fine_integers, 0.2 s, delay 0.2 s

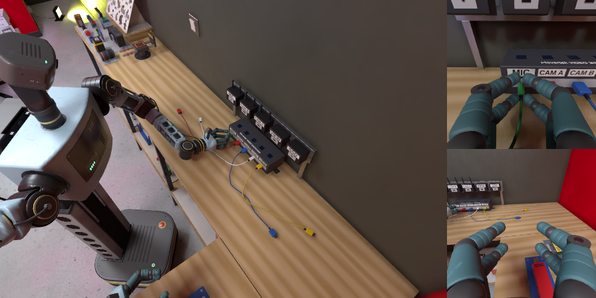R 395 -363 1075, 83 52 -21, 53 -85 0, 44, tips 19 -30 131, 19 30 131, -19 29 131, -19 -30 131. L 533 335 903, 76 62 -21, 63 -78 0, 2, tips 18 9 131, 19 -9 131, -19 -11 131, -19 10 131. Base. Camera 580 -488 1852, -5 62 -79, 100 7 0
39541,-36263,107479,-21204,-6128,-17144,4389,1858,-3048,13124,1857,2962,13076,-1857,2947,13100,-1857,-2964,13122,53279,33454,90340,-20352,-7178,-16468,206,1827,932,13127,1857,-894,13103,-1857,-1086,13143,-1857,983,13136,0,0,0

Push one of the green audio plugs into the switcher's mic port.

39509,-36317,107470,-21208,-6125,-17135,4376,1858,-3075,13120,1857,2925,13059,-1857,2920,13075,-1857,-2992,13126,54137,34198,90408,-20352,-7181,-16470,285,1828,953,13145,1857,-990,13146,-1857,-957,13123,-1857,940,13136,16,10,1
